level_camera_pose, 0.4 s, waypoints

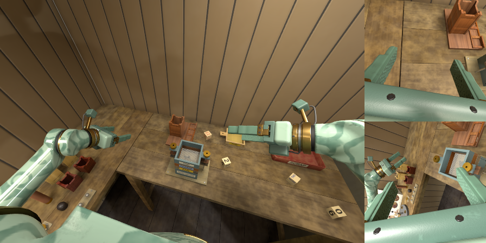R 169 308 256, -72 49 49, 67 68 30, 92. L -272 453 384, 32 63 71, 90 3 -44, 84. Base. Camera 1535, 0 71 71, 100 0 0
R542577314428549549567568530092 L432613346532563571590503456084 B500500500

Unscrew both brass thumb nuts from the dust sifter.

R539584317438567542566573482085 L451620353524583551588504452075
